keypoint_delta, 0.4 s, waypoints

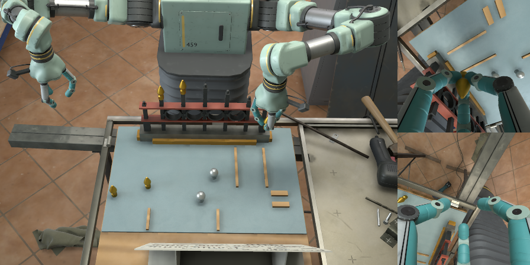R -409 940 915, 0 100 0, 14 0 99, 46, tips 0 -31 146, 27 16 146, -27 15 146. L 196 968 834, 0 100 -1, -1 -1 -100, 7, tips 0 11 145, 10 -6 146, -10 -6 145. Base. Camera 1186, 0 77 64, 100 0 0

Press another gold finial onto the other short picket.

R500500500500500504499500495t500500500i500500500m500500500 L464458587500500487500500518t500476485i469518475m529517476 B500500500
